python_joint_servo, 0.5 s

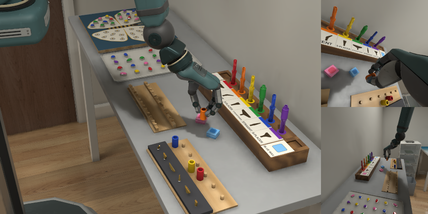R joints 27 50 118 -25 0, 522 -224 105, 1 -1 -100, 89 -46 1, 8, tips 15 34 124, 22 56 125, 4 59 125. Torso joints 776. Base. Camera 211 -1149 747, 17 82 -55, 98 -21 -1
arm.servo_j([0.480, 0.867, 2.052, -0.433, -0.002])
arm.gripper.move(0.008)
arm.move_thumb(0.015, 0.034, 0.124)
arm.move_index(0.022, 0.056, 0.125)
arm.move_middle(0.004, 0.059, 0.125)
torso.move(0.776)
base.move(0.000, 0.000, 0.000)

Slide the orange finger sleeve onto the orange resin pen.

arm.servo_j([0.283, 0.825, 1.910, -0.257, 0.004])
arm.gripper.move(0.000)
arm.move_thumb(0.017, 0.047, 0.121)
arm.move_index(0.021, 0.049, 0.123)
arm.move_middle(0.004, 0.055, 0.124)
